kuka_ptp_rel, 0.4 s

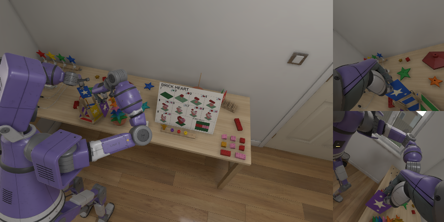R joints 91 46 -38 109 111 -94 -35, 417 -124 1103, -1 8 -100, -13 99 8, 0, tips 15 39 124, 24 52 126, 6 53 126, -10 43 55. L joints 131 30 -116 104 60 -87 118, 564 146 971, 5 5 -100, -76 -64 -7, 0, tips 15 -40 124, 24 -53 125, 7 -54 125, -10 -43 56. Torso joints 431. Base. Camera -99 -650 1909, 57 18 -80, 32 -95 2

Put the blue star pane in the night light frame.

R: GRIP(0.4)
L: PTP_REL {A1 -0.68, A2 -0.11, A3 -0.17, A4 -0.14, A5 -0.62, A6 0.22, A7 0.38}
